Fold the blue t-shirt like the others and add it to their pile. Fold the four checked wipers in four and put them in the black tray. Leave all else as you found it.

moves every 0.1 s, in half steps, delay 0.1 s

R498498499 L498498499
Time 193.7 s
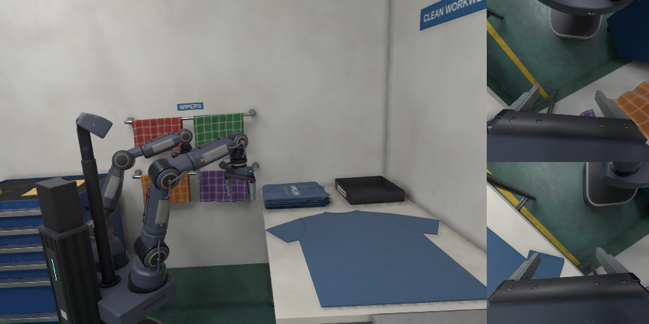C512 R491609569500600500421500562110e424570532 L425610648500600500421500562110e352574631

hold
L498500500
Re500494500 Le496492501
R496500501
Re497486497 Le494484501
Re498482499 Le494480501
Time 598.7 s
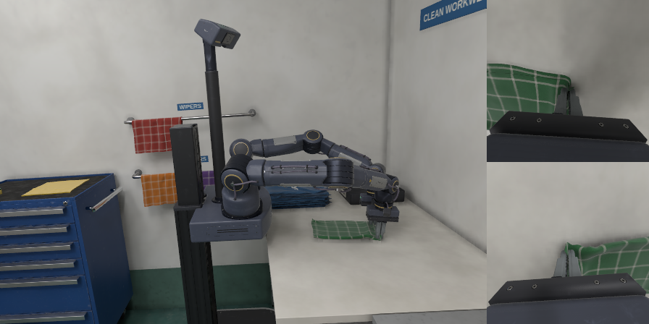C512 R625654553495599509402493517003e569570502 L631654585492599493598507482004e577567632

R494482500499500496500 L495484503499500494500
R490470501499502490500 L488470503499500490500
R486462502499502488500 L485460506499500488500
R484462502498500490500 L485462506498498490500
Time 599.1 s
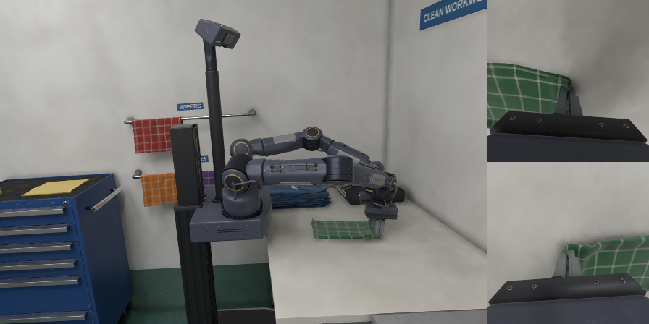C512 R624650553500600509402498518003e567565499 L630650585497600492598502482004e576559636

R486462502498500490500 L485462506498498490500
R484462500498502492500 L483464504498500492500
R482462501498502492500e488474485 L483462504500500492500
R484464502498500492500 L485464506500498492500
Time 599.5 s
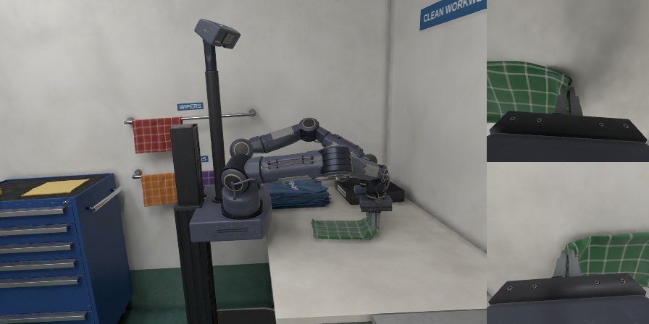C512 R621643554505600508402504518003e566559497 L627644585502600490598496482004e574552640

R490478501499500494500 L489478505
L495492503500500498500
hold
hold
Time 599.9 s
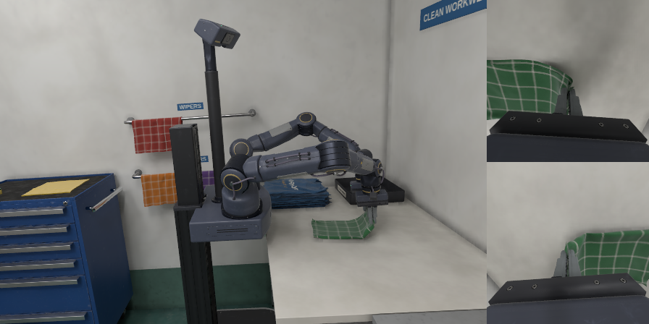C512 R619639554509599507402508518003e564555495 L625639586506599490598492483004e572546643

R488474501499500496500 L488474503499498494500
R478448504498500490500 L476448504499498490500
R472434505497500488500 L472434505499498488500
R475438506498500490500 L474436503499498488500e473452522
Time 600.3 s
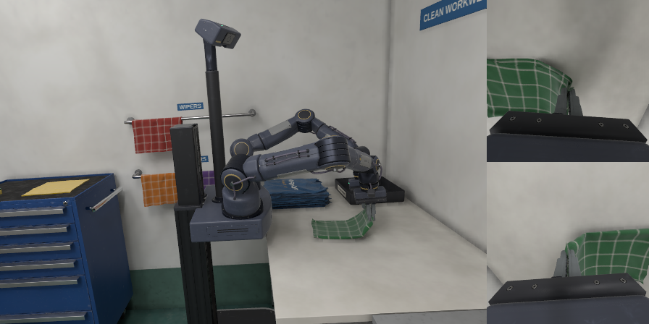C512 R618634554513599507402511519003e562550494 L623634586510599489598488484004e570541645

R479440505498500490500 L478438502498500490500e473456522
R481438505498502490500 L480438503498500490500e471454516
R481436507499502488500 L482436503497498488500e469454514
R481436507499500488500 L482436503499498488500
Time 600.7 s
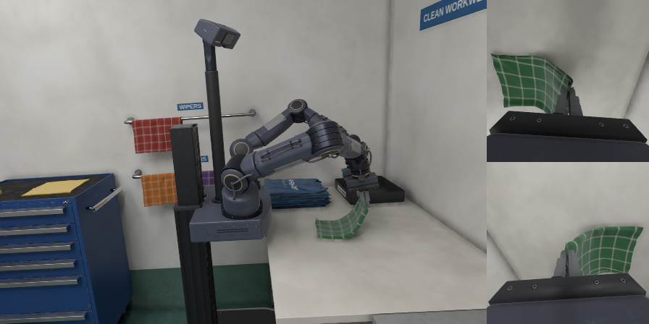C512 R613620555520598505404519519003e556539492 L618620587518598488597480484004e563530649

R483434504497500488500e474464496 L482434503499500488500
R485434504498500490500 L485434504497500488500
R488434503498502490500 L486434503497498488500
R491432504497502488500 L489432505497498488500
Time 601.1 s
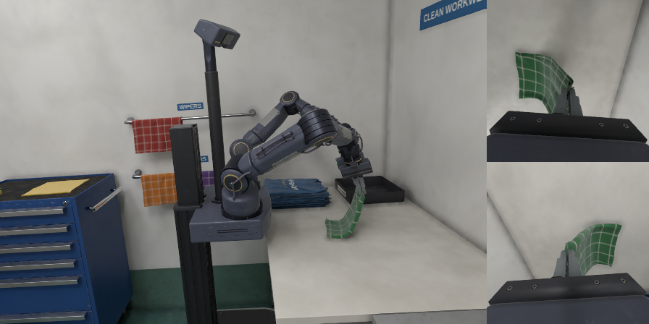C512 R609607556529596503406528519003e550531491 L615607587527596487595472486004e555520652

R496434507499502488500 L494432508499500488500
R499434513499502488500e483474506 L501434512499500488500
R505432519498502486500 L506434517499500488500
R509432527498502486500 L508432525499500488500
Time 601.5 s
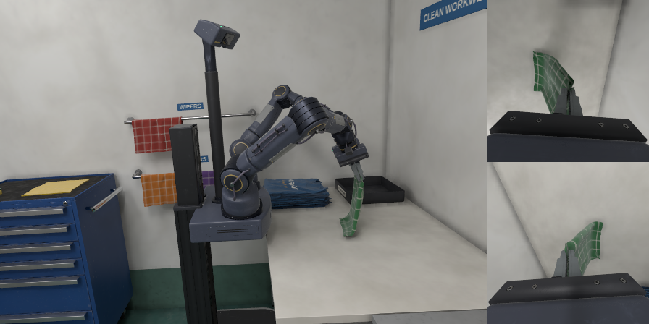C512 R609590558538593502409537520003e544521493 L614591589536592486592462487004e545511655

R510436532499502488500 L512436532499500488500
R511444536499502488500 L514444538499502488500
R514456538499504488500 L516454537501502487500
R514464540499504488500 L516462539501500487500
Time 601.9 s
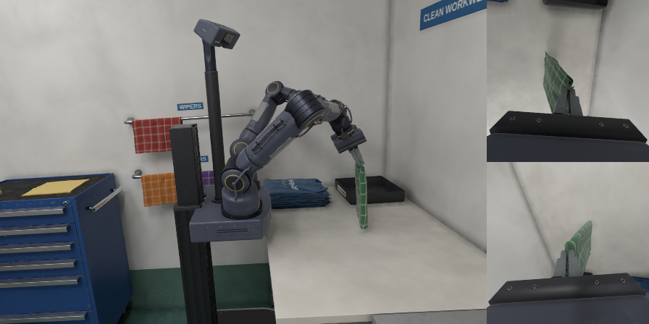C512 R612578565546589500413545521003e544517500 L617578596544589485588454486004e537507660

R516470539499502490500e521504532 L517470541499500490500
R519472543500502492500 L520474544500502492500
R520476546500502492500 L522474544500502492500
R521476548500504492500 L525474547500502492500e492506525
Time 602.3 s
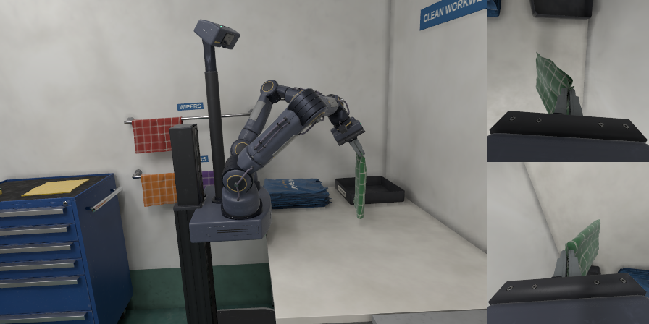C512 R615572573551586499416550523003e547518505 L621572604549586485585449486004e534506663

R524476552500504492500 L526476553500502492500e494508526
R527478555500502492500 L529480555500502494500
R530482558500502492500 L531480556500502492500
R530484558500504492500 L533484557500502492500
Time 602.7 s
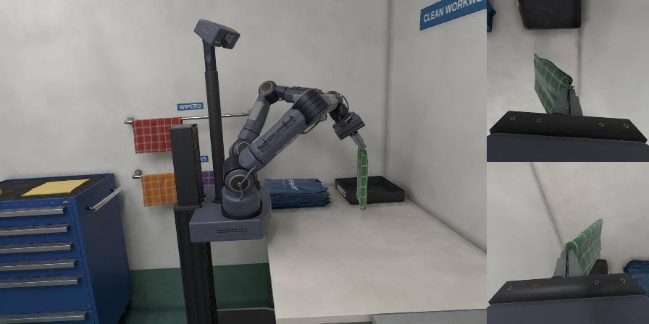C512 R621568584555583498420554525003e552518516 L627568615553583484582445484004e532507668

R532486562500504492500 L537484563500502492500
R535488565500502492500e526524570 L537488565498500492500
R536490567500502492500e523528575 L538492567500500492500
R535494563500502492500e515526575 L537494563500502492500
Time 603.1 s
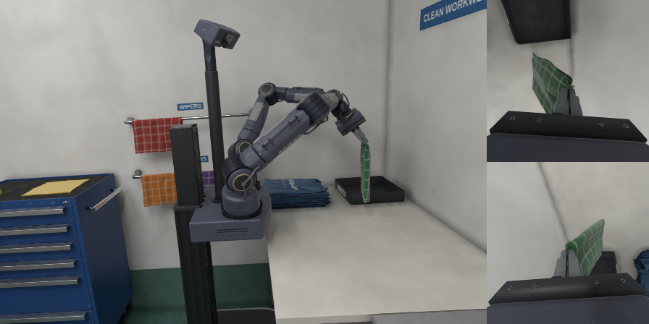C512 R629565600560580496423558527003e558523535 L636565630558580483578440484004e531510674

R520496538e508518547 L522494538
R505496511501500496500 L505496513
L497496497
hold
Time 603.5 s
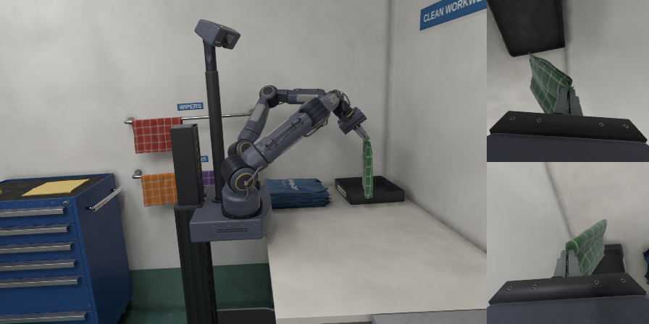C512 R633565607562578495426561527003e559525541 L641564638560578482577438483004e532512676

hold
hold
hold
R499498496 L499498494
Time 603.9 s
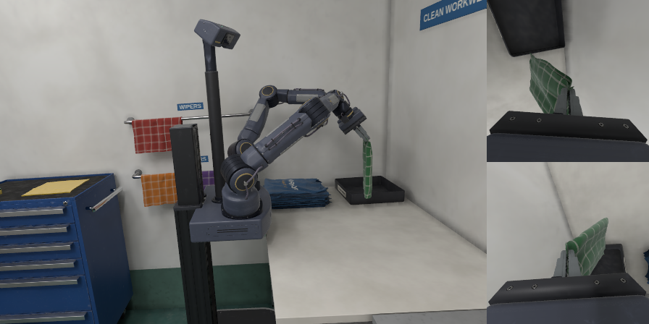C512 R633564607563578495426561527003e559525541 L640564638560578482577438483004e532512676

hold
hold
hold
hold
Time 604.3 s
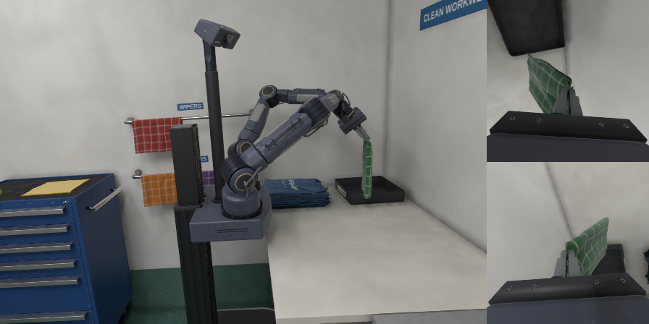C512 R633564607562578495426561527003e559525541 L641564637560578482577438483004e532512675

hold
hold
hold
hold
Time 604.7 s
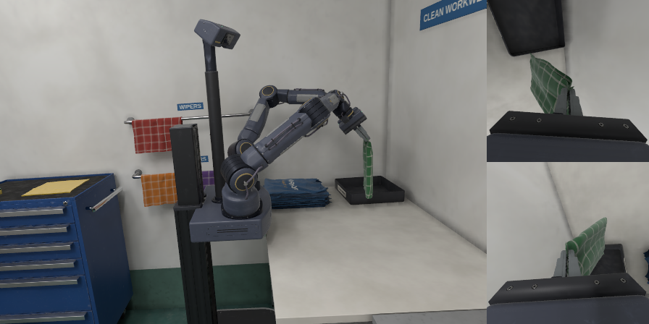C512 R633564607562578495426561527003e559525541 L641564637560578482577438483004e532512676

hold
hold
hold
hold
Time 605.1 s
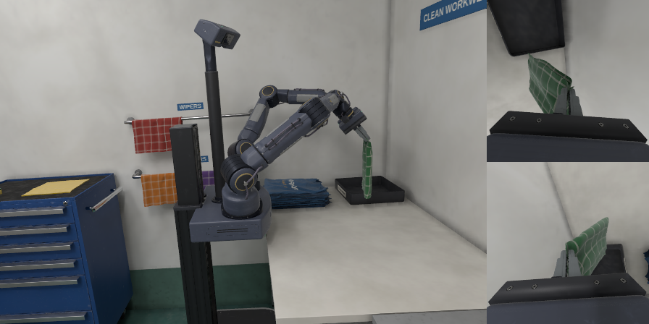C512 R633564607562578495426561527003e559525541 L641564637560578482577438483004e532512676

hold
hold
hold
hold
B503498505
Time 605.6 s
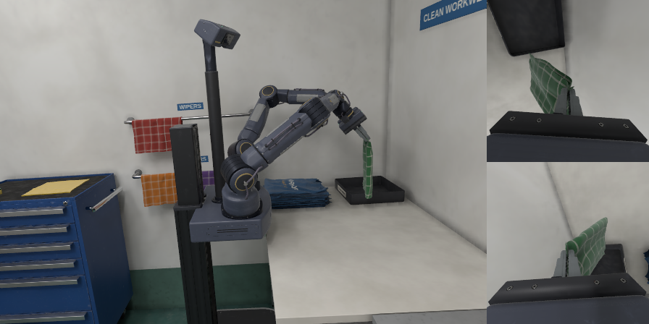C512 R633564607562578495426561527003e559525541 L641564637560578482577438483004e532512676

B509494518
R499500496 B517490533
B525486547
B531483558
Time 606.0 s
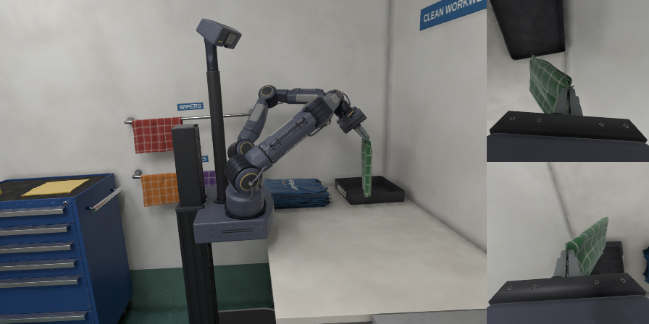C512 R636564614563578500424561522003e570526544 L641564645561578487578438488004e531512676

B534480566
B536479570
B537480570
B536481567
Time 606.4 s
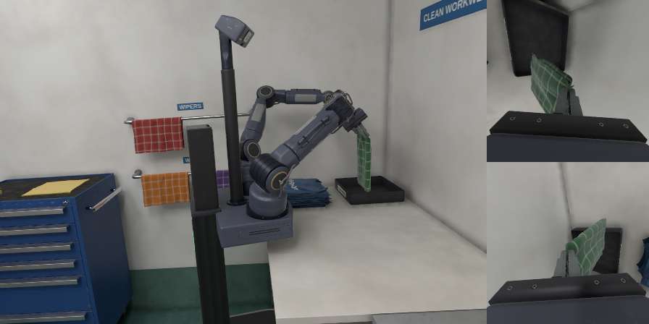C512 R642565637562578512421561507003e591525555 L641564668562578499578438504004e526512677

B531483560
B524486547
B517490533
B509494519
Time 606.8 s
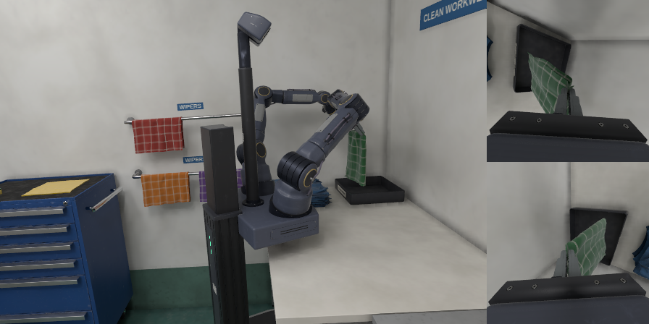C512 R643565657559578522421561494003e605525566 L637564687562578509577438517004e522512677

hold
hold
hold
hold
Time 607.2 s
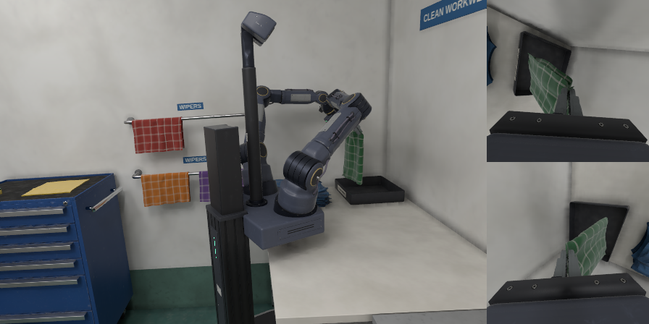C512 R643564659558578523421561492003e605525567 L636564689561578510576438518004e522512677

hold
hold
hold
hold
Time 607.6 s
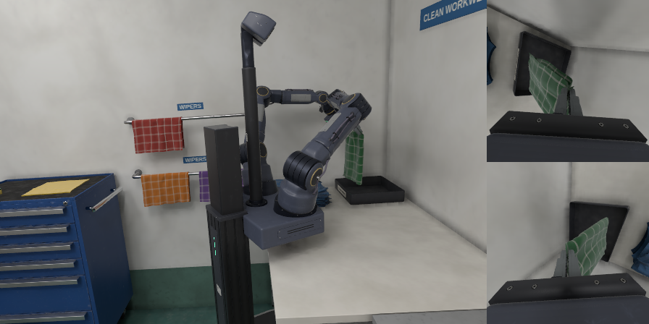C512 R643565659558578523421561492003e605525567 L636564690561578510576438518004e522512677

hold
hold
hold
hold
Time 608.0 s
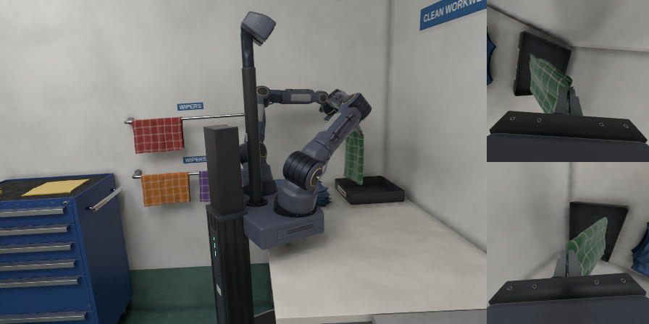C512 R643565659558578523421561492003e605525567 L636564690561578510576438518004e522512677

hold
hold
hold
hold
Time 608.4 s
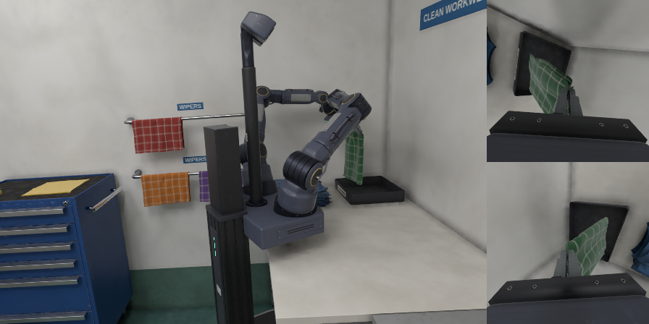C512 R643565659558578523421561492003e605525567 L636564690561578510576438518004e522512677

hold
R499516504501504498500 L503516505501502498500
R501534510503506497500 L507536513501506498500
R501544512503508497500 L510546516501508498500
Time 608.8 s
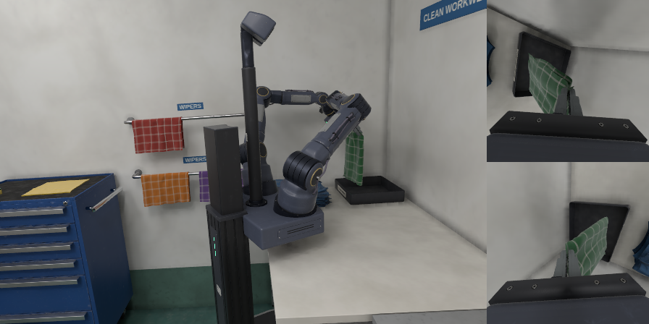C512 R643568660560577522422562495003e605527569 L637568691562578509576437516004e523514679

R500544508503508497500 L511544512503508495500
R499544502501508496500 L511544503503506495500
R501542498501506496500 L512544499503506495500
R505546497501506496500 L514546497501506496500
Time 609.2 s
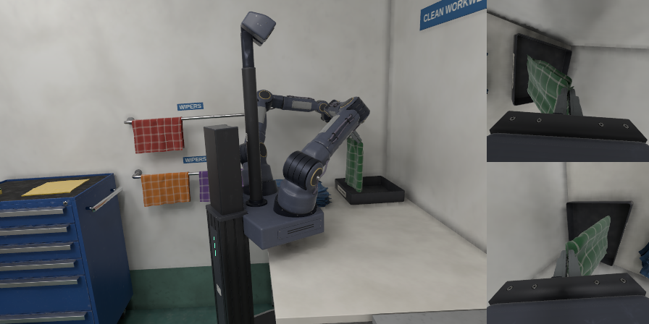C512 R644578662563575520423564500003e606530572 L640578693565576507575435511004e525518682

R512546497501506496500e511526510 L514544498500504494500
R515542496500504494500 L518540497500504494500
R519536495500502494500 L524536496500502494500
R528532495502502493500 L530532496502502493500
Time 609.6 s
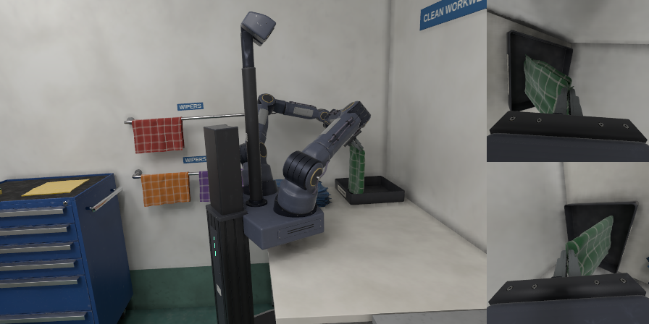C512 R647588662566573518426567503003e607534573 L644588693568573505573432509004e529523685

R534530495502502493500 L536530495502500493500
R538528496500502494500 L538528496500500494500
R540528496500502494500 L540526496500500494500
R540528496500502494500 L541528498502502491500
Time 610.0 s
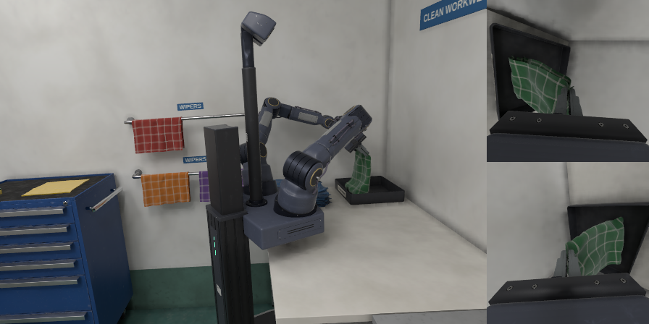C512 R655594662570569517429570504003e609538574 L653594693571570505570429508004e536529686

R540530494500502494500 L540530496
R538530496502502493500 L536530497500500494500
R536530497502502491500 L538530496500500492500
R536530497500500492500e510534508 L536528497502500491500
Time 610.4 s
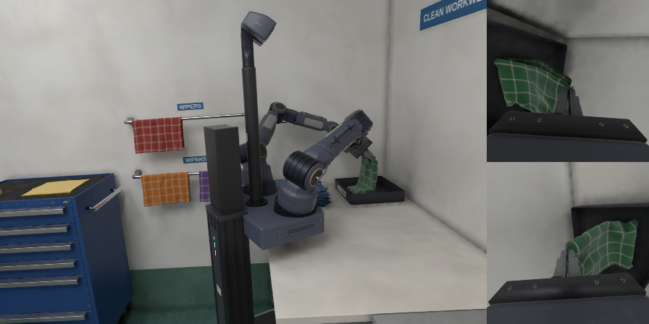C512 R663601661573567517432573506003e610542575 L660601693574567505567426507004e542534686

R534530497500500494500 L536530495502498493500
R536530495500502494500 L536530495500498494500
R536530495500502494500 L534530497500500494500
R534532495502500493500 L532532498500500494500
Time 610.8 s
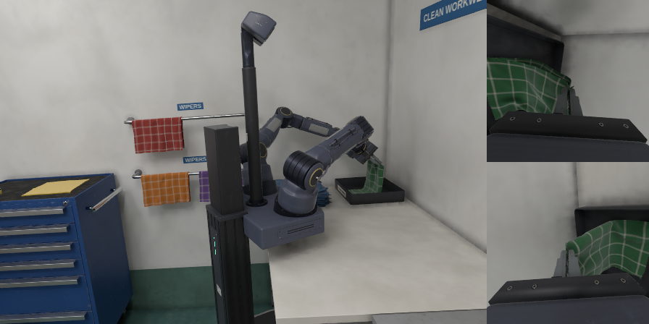C512 R672608661576563516436576506003e612550578 L669608692577563505563423507004e550543685

R532534496502500493500 L532534496502500493500
R530534496500500494500 L530534496502500493500
R528538497 L530536496500500494500
R528538497501500496500 L528538497
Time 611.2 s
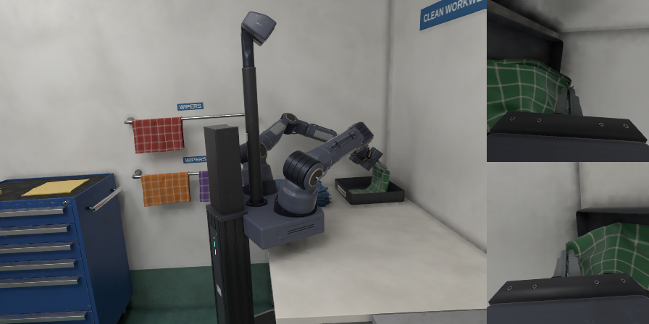C512 R679617661578560516439579507003e613556580 L676617692580560506560420506004e557552684

R526534495501502496500 L524534498501500496500
R514522497 L514522497
R503506497
hold
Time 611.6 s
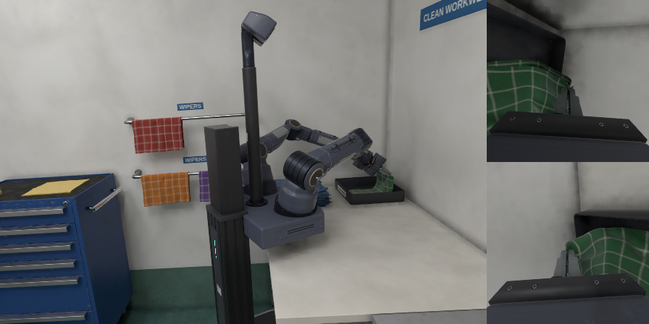C512 R683622661580558516440580508003e612561581 L680622692581559506559419506004e560557683

hold
L500498498
hold
R492504500 L492504500500500502500
R480518501501498504500 L482518501499498504500
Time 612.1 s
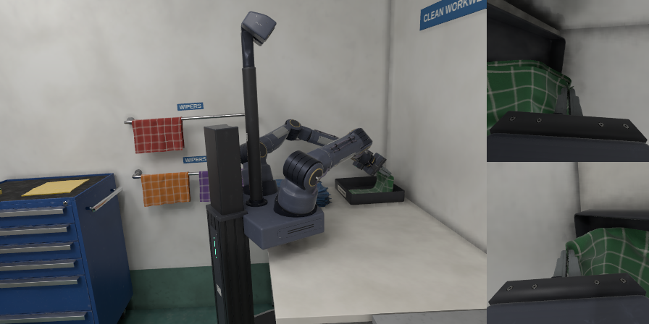C512 R683622661580558516440580508003e612561581 L680622692581559506559419506004e560558684

R470528504500498508500 L472526503498498509500
R469528502501498510500e504516499 L469526502499500511500
R465526501501498510500 L465526501501502510500
R462524497499498511500 L462522497501502510500
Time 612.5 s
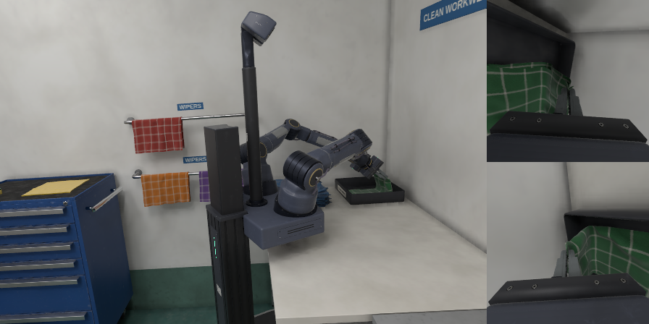C512 R677628662576563517435576507003e613563581 L674628693576564505564423507004e557557685

R460518498499498511500 L460518498499500511500
R458518498499500513500 L460518498499500513500
R460520498499500513500 L460520498499502513500
R460520498499500513500 L463518499499502511500
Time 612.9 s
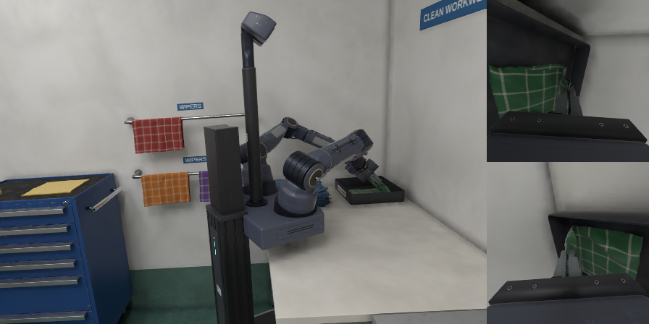C512 R668632662570569517429570506003e613562581 L666633693571571505570429507004e554554687

R460520498499498513500 L463520499499500511500
R463520499501498510500 L462522497501500510500
R464524497501500510500 L464522497501502510500
R464526497499500511500e502518501 L465522499499502511500
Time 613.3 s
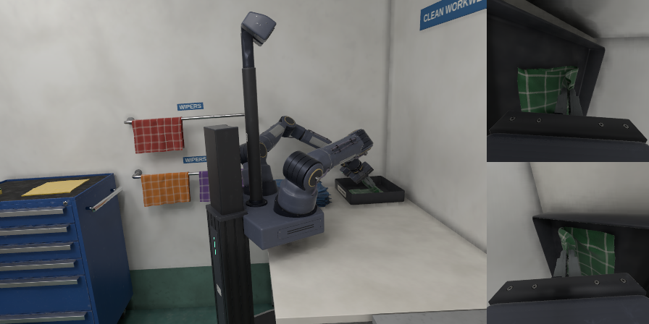C512 R660637662564575517424564505003e613562581 L658637693565576504575435507004e552553688

R465526499499498511500 L467526498499500511500e492512510
R465528499499498511500 L467528498501500512500
R467528498501498510500 L468528498501500512500
R468530498501498512500 L468528498499500513500
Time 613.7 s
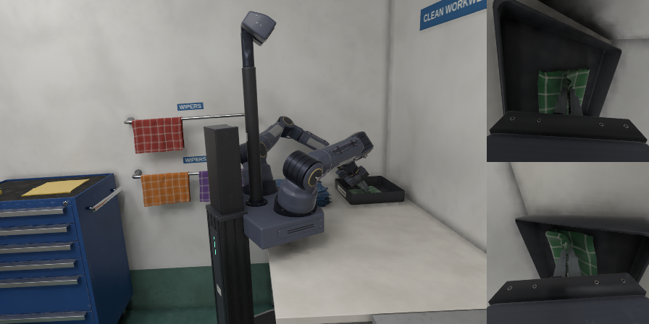C512 R653643663558580517419558503003e613565581 L651643694559581503581441507004e550554690

R477524498501500510500 L475524498498500509500
R487510499 L487510497499500504500
hold
hold
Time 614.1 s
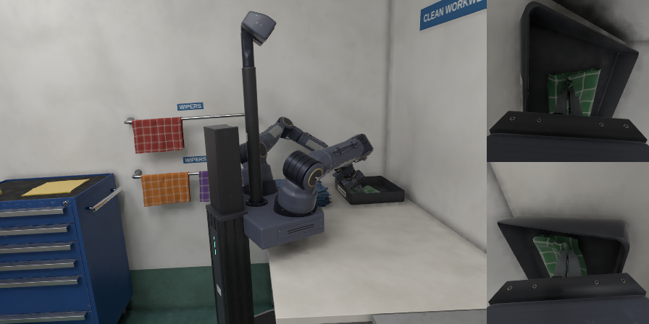C512 R649648663554583517416554503003e613567581 L647647694555584502583445507004e550555690

L500498498
hold
R499498496500500500510 L500498498500500500510
R503494497500500500509 L501496498500500500508
R507492496500500500521 L506494499502500500520
